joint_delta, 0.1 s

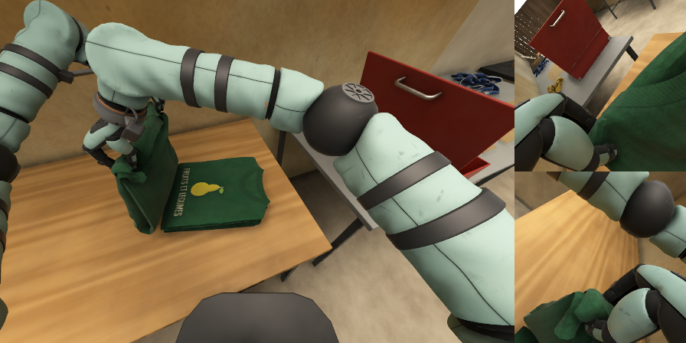R joints 112 4 -64 64 126 -75 6, 379 262 297, 0 0 -100, -15 99 0, 7, tips 11 31 103, 14 51 105, 4 51 105. L joints 82 60 -41 58 149 -117 -22, 586 294 297, 0 0 -100, -15 99 0, 7, tips 15 -33 103, 15 -53 105, 3 -52 104. Torso joints 236. Base. Head 0 42. Camera 149 -2 556, 64 0 -77, 0 -100 0

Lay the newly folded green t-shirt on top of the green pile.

R502498500498500500501493t505524489i503482492m500491496 L498502501502501500499493t502475487i501519492m501507497 B501498499 E500500
